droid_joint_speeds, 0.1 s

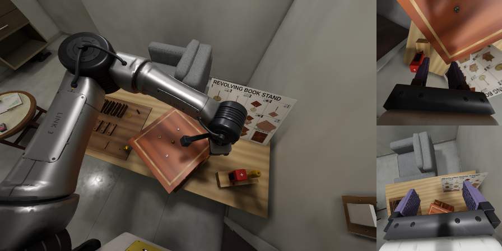R joints 129 -2 -96 45 -86 85 -132, 647 30 726, 64 0 -77, 0 -100 0, 94. L joints 101 14 -100 115 -84 79 26, 385 -25 327, 0 0 -100, 96 29 0, 42. Torso joints 437. Base. Head 17 63. Camera 220 19 766, 43 13 -89, 30 -95 0

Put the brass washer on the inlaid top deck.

[0.00, 0.00, 0.00, -0.01, 0.00, 0.00, 0.00, 0.00, 0.04, 0.75, -0.01, 0.22, 0.01, 0.12, -0.75, 0.55, 0.000, 0.000, 0.000, 0.00, 0.00, 0.00]
